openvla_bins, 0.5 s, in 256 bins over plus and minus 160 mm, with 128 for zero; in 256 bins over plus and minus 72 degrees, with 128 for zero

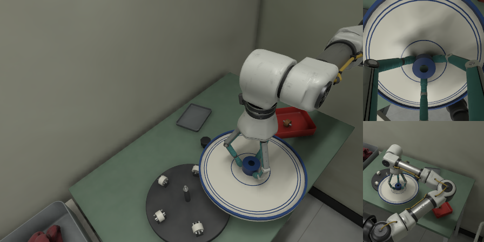R 185 118 633, 11 70 71, 95 14 -28, 39, tips 0 -25 199, 23 13 199, -23 14 200. Base. Camera 667, -11 -70 -71

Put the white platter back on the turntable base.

46 139 114 128 128 128 36 128 128 128 127 128 128 128 128 128 128 128 128
